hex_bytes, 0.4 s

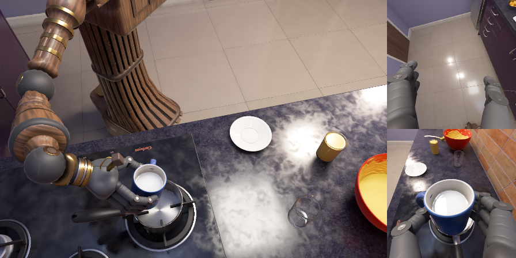R -117 692 295, 78 62 7, 17 -10 -98, 70, tips 0 -46 145, 23 42 147, 0 42 147, -23 42 147. L 408 446 1443, 66 73 17, 2 20 -98, 126, tips 0 76 145, 23 -74 147, 0 -74 147, -23 -74 147. Camera 885, 0 83 56, 100 0 0

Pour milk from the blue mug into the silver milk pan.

71B90D70C7BF6577758F98008008008008008008008008008008008008007FF800800800800000800800800800800800800800800800800800
